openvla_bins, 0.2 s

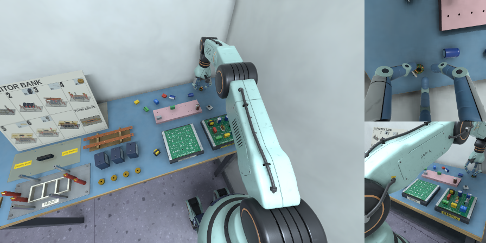R 106 -214 912, -7 58 81, -94 -32 14, 32, tips 0 -29 145, 19 11 144, -18 10 144. Base. Camera 1489, 0 -54 -84

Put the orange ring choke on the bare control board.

129 131 133 128 128 128 76 128 125 130 135 132 130 122 132 130 128 128 128
